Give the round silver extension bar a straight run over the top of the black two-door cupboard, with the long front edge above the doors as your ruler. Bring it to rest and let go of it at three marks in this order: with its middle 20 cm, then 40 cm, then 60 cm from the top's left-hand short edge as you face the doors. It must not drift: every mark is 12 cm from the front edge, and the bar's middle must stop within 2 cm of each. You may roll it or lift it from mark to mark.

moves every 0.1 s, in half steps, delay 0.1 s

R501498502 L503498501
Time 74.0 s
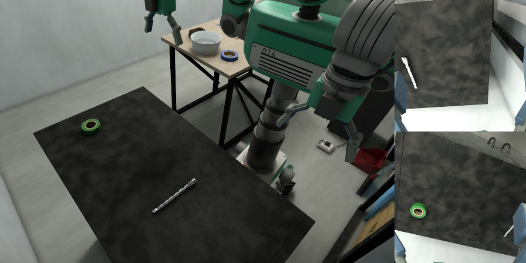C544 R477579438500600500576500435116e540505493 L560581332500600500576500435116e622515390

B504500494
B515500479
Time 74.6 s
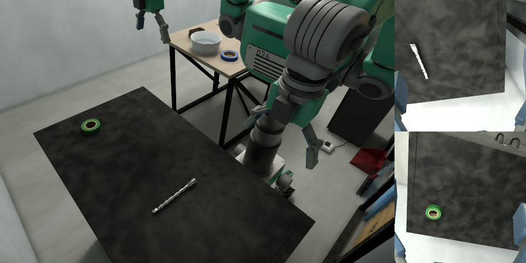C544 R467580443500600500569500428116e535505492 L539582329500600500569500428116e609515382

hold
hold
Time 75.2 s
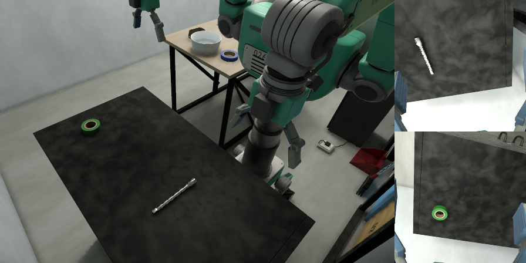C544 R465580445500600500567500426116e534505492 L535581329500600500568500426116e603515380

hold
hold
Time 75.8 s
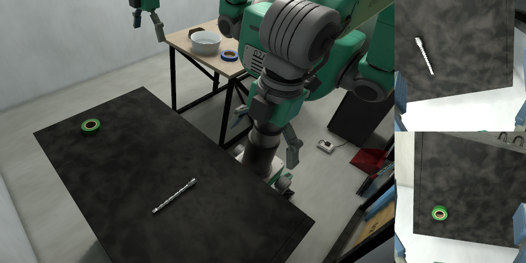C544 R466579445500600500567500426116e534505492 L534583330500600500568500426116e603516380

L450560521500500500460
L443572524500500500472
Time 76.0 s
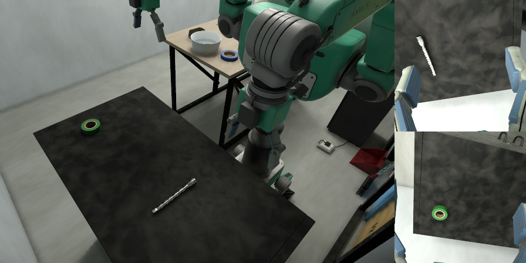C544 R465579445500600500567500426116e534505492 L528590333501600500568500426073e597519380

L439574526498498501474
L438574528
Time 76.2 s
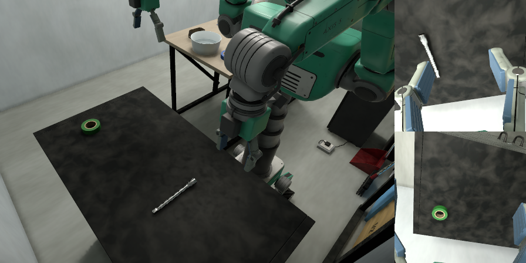C544 R465579445500600500567500426116e534505492 L521598335501600500568500427050e591523380

L441576529
L440576527501500502500
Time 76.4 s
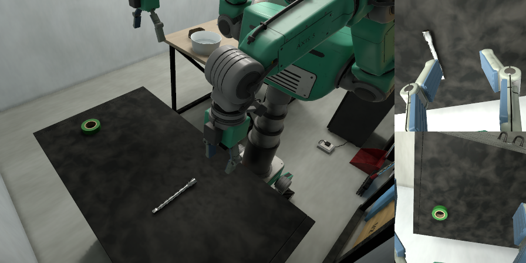C544 R465579445500600500567500426116e534505492 L516605337501600500568499427047e588525380

L441576525
L443578524
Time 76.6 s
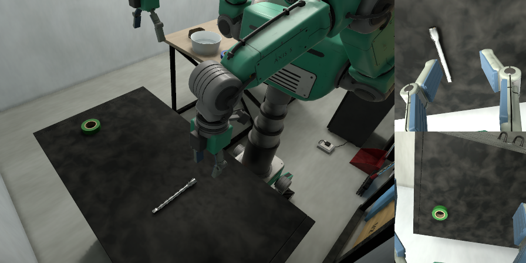C544 R465579445500600500567500426116e534505492 L509613340501600500568500427047e582530380

L447576523e451564488
L457570520e462560481
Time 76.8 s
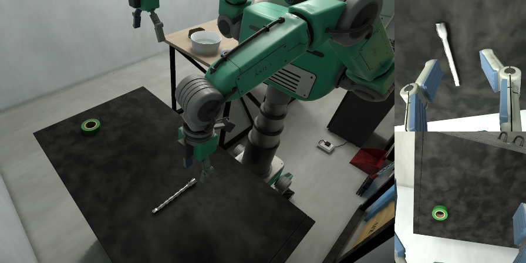C544 R465579445500600500567500426116e534505492 L503622343501600500568500427046e576537379

L467560514e470554485
L482544508e479540491
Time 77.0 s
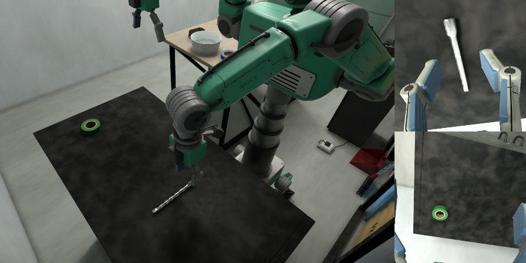C544 R465579445500600500567500426116e534505492 L499629344501600500568500427047e572543378

L492526506
L499510503
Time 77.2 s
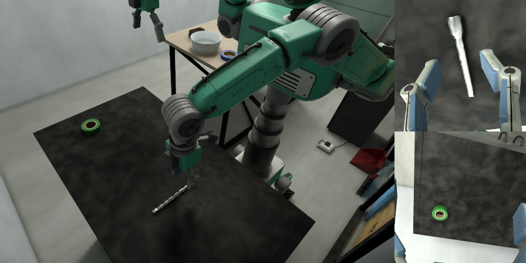C544 R465580445500600500567500426116e534505492 L496634345501600500568500427047e569547377

hold
hold
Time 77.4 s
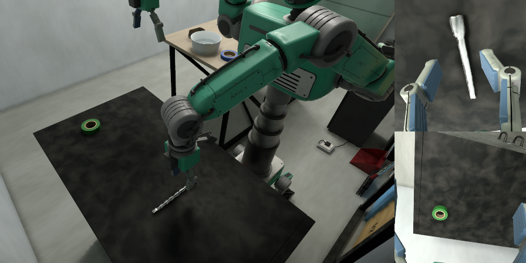C544 R465579445500600500567500426116e534505492 L496635345500600500568500427047e569548377

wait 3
L504496500
L506494500
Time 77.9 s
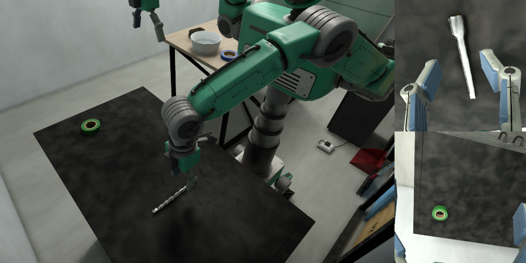C544 R465579445500600500567500426116e534505492 L496635345500600500568500427047e569548377

hold
hold
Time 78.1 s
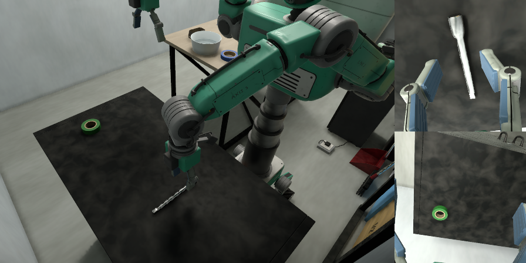C544 R465579445500600500567500426116e534505492 L497634345500600500568500427047e569547377

hold
L498506496
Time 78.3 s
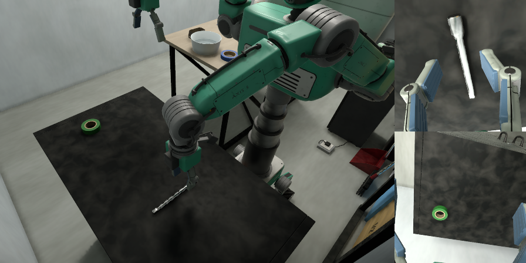C544 R465579445500600500567500426116e534505492 L497634345500600500568500427046e569547377

L494516492
L490532487
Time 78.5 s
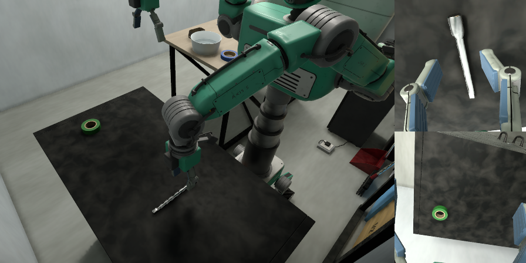C544 R465579445500600500567500426116e534505492 L496635345500600500568500427046e568549376

L489540483
L490540487
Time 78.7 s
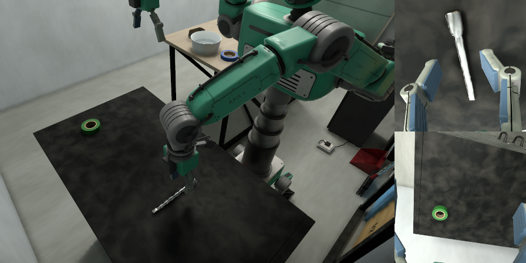C544 R465579445500600500567500426116e534505492 L495638344500600500568500427046e567551375

L494530492
L499520498
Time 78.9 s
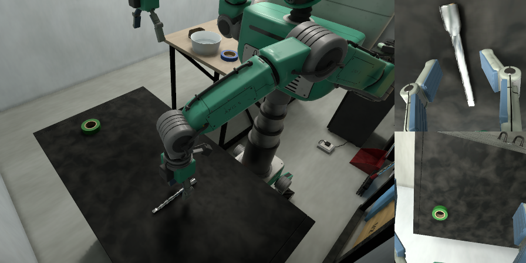C544 R465580445500600500567500426116e534505492 L493644342501600500568500427047e565557374

L504512498
L504504500
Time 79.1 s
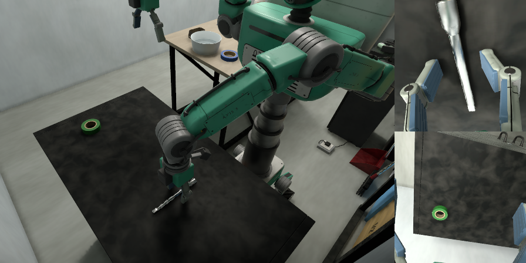C544 R465579445500600500567500426116e534505492 L493645342500600500568500427047e565558374

hold
hold
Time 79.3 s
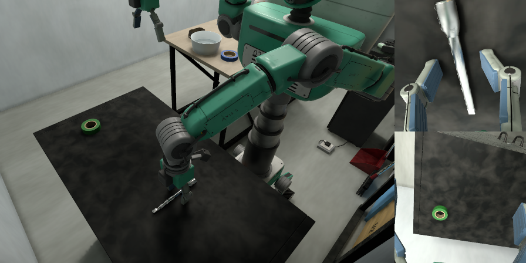C544 R465579445500600500567500426116e534505492 L493646342500600500568500427047e565558373

L503496501498500501463
hold
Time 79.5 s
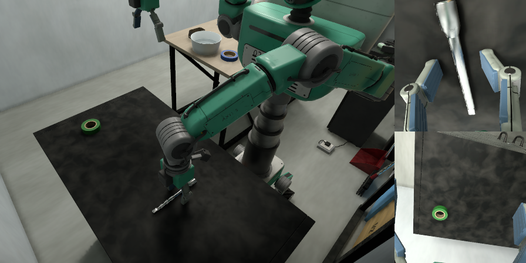C544 R465579445500600500567500426116e534505492 L493646342500600500568500427047e565558374

hold
hold
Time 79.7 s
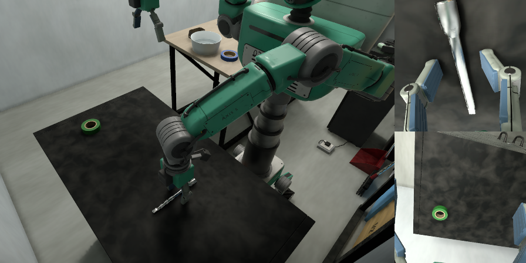C544 R465579445500600500567500426116e534505492 L493646342500600499568499427046e565558374

hold
hold
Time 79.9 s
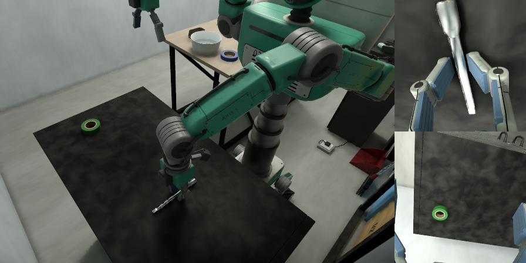C544 R465579445500600500567500426116e534505492 L493646342500600499568499427012e565558374

hold
hold
L504496500501500502497
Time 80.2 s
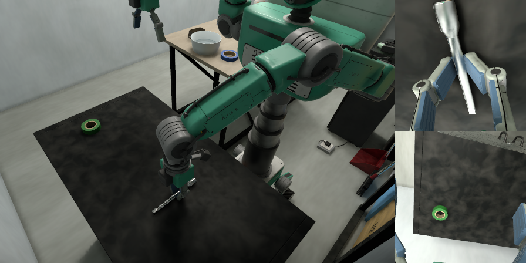C544 R465579445500600500567500426116e534505492 L493646342500600499568499427012e565558374

L504496500501500502505
hold
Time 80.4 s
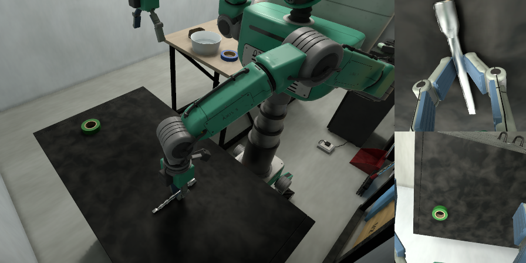C544 R465579445500600500567500426116e534505492 L493646342500600500568500427012e565558374

hold
L502496499
hold
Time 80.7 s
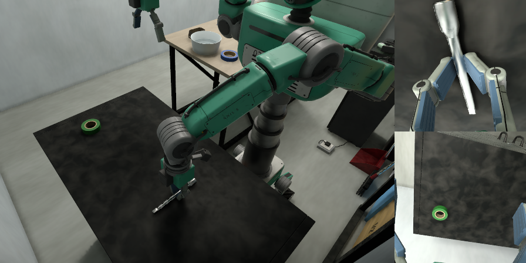C544 R465579445500600500567500426116e534505492 L493646342499600500568500427012e565557374

hold
hold
L509480501
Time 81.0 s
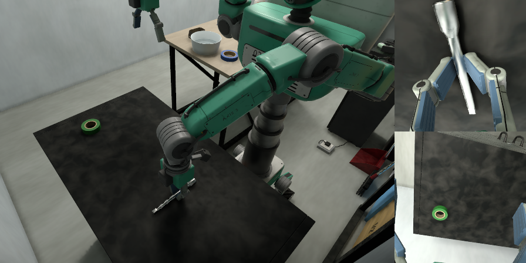C544 R465579445500600500567500426116e534505492 L493646341499600500568500427012e565558374

L520464500
L555458501500502500500
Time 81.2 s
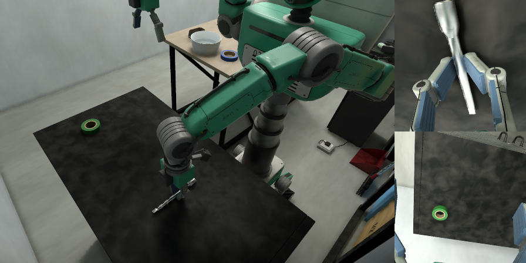C544 R465580445501600500567500426116e534505492 L494644341499600500568500427012e566554374

L590468503
L612480503
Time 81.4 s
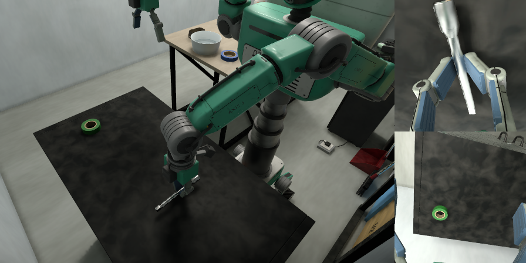C544 R465580445501600500567500426116e534505492 L498641342500600499568500427012e569550374

L616490503501500497500
L612498503
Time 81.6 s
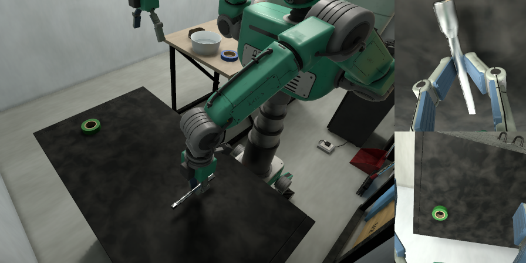C544 R465579445501600500567500426116e534505492 L509639342499600499568500426012e575540375

L600504501
L578518500
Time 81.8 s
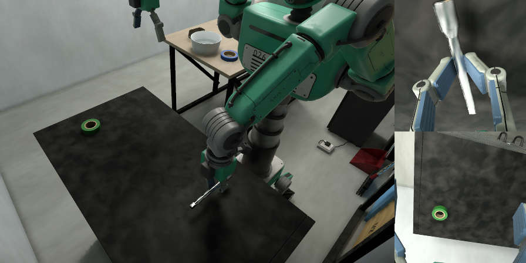C544 R465579445501600500567500426116e534505492 L520639342500600500568500426012e581534375

L552528500502502499500
L527528502
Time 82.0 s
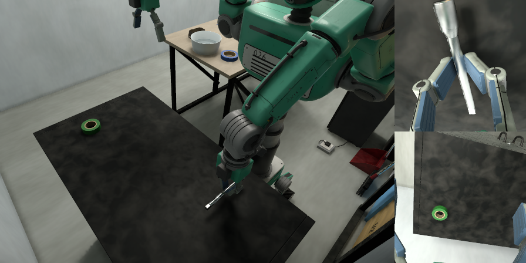C544 R465579445500600500567500426116e534505492 L530642342500600500568500426012e586530373

L512520502
L503508501
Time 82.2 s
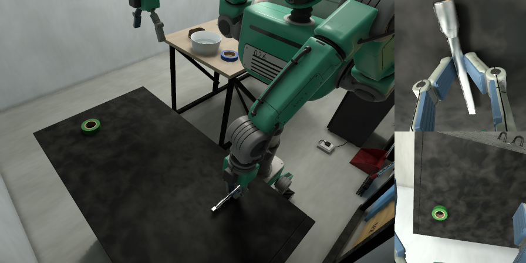C544 R465579445500600500567500426116e534505492 L532645342500600501567500426012e586531372

hold
hold
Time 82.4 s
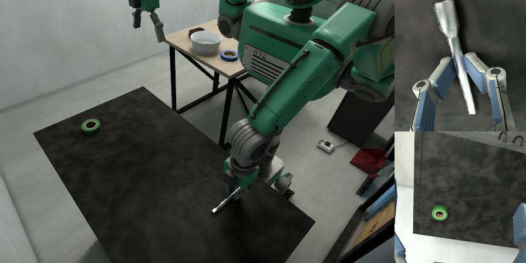C544 R465579445500600500567500426116e534505492 L533646342500600501567500426012e585531372

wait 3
L501496502
hold
L501498502
hold
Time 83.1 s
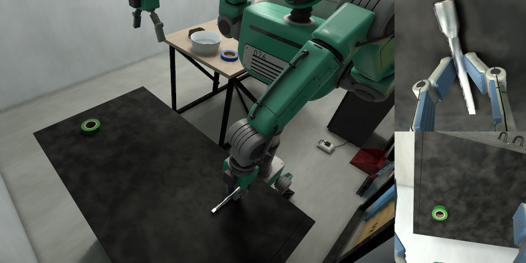C544 R465579445500600500567500426116e534505492 L532646342500600500567500426012e585532372

hold
L501496502500500500534
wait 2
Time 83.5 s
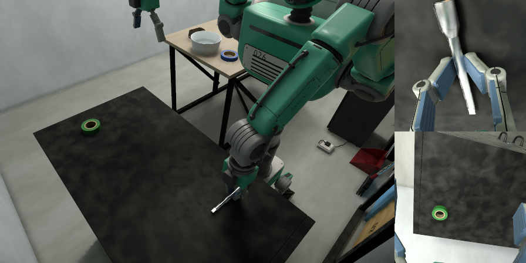C544 R465579445500600500567500426116e534505492 L532646342500600500567500426012e585532372

hold
hold
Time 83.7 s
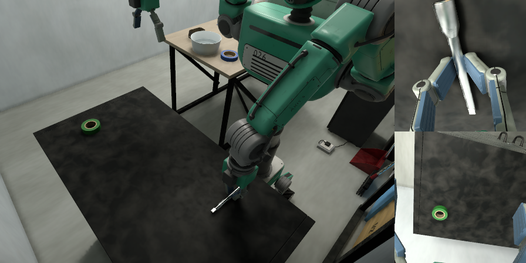C544 R465579445500600500567500426116e534505492 L532646342500600500567500426012e585532372

hold
hold
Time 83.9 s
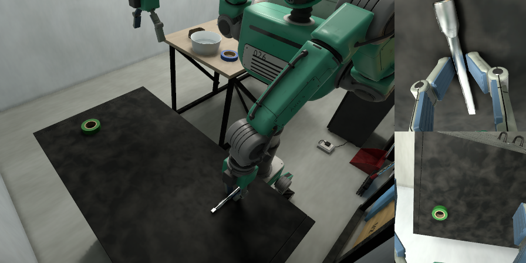C544 R465579445500600500567500426116e534505492 L532646342500600500567500426028e585532372

L503498501
L503496501
